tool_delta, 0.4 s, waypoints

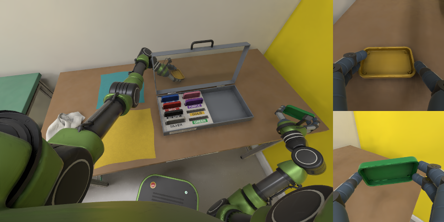R 569 512 301, 70 18 69, 72 -11 -69, 91, tips 0 -55 146, 12 57 146, -12 50 146. L 63 638 686, 75 59 31, 33 9 -94, 88, tips 0 54 146, 12 -45 148, -12 -57 147. Base. Camera 1499, 0 85 53, 100 0 0

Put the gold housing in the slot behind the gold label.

R501500500500500500485t500511501i500485501m500499500 L514482469500500500485t500490501i500499500m500514501
